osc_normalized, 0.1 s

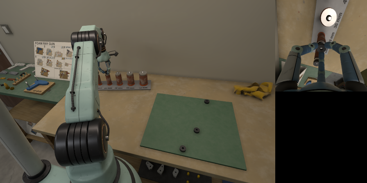R 609 284 125, 0 0 -100, -100 9 0, 22, tips 0 -18 146, 17 9 146, -16 11 147. Base. Camera -204 -253 664, 73 29 -62, 30 -95 -9

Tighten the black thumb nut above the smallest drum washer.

[-0.001, 0.000, -0.003, 0.000, 0.000, -0.319, 0.91, 0.000, 0.003, -0.009, -0.004, -0.001, -0.008, 0.007, -0.003, -0.008, 0.000, 0.000, 0.000]
